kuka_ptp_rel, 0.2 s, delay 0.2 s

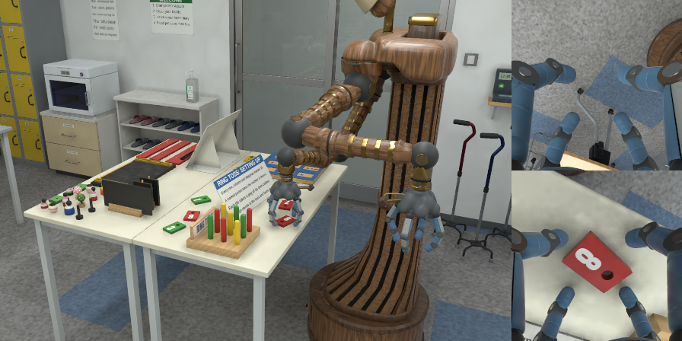R joints -55 28 -18 80 9 -107 4, 336 356 782, 0 0 -100, 35 94 0, 103, tips 0 -61 179, 61 0 179, 0 61 179, -61 0 179. L joints 71 80 92 106 -79 -91 -10, -225 738 996, 0 0 -100, 97 -23 0, 80, tips 0 49 179, 49 0 179, 0 -50 179, -50 0 179. Torso joints 386. Base. Camera -314 2165 1755, 37 -85 -37, -92 -40 1

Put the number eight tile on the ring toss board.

R: PTP_REL {A1 0.04, A2 -0.05, A3 -0.01, A4 -0.41, A5 -0.01, A6 0.42, A7 -0.09}
R: GRIP(103.3)
L: PTP_REL {A1 -0.04, A2 -0.01, A3 -0.01, A4 -0.04, A5 -0.02, A6 0.01, A7 0.09}
L: GRIP(79.5)
